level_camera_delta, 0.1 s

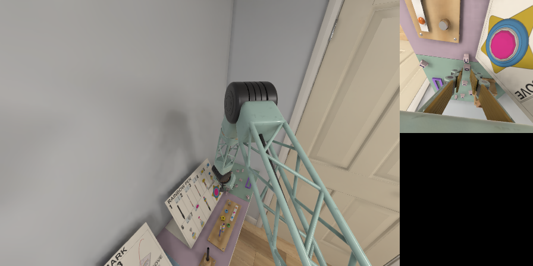R 218 819 727, 29 85 45, -84 0 54, 26. Base. Camera 863, 0 45 89, 100 0 0

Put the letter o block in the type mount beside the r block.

R500505500500500500500 B500500500
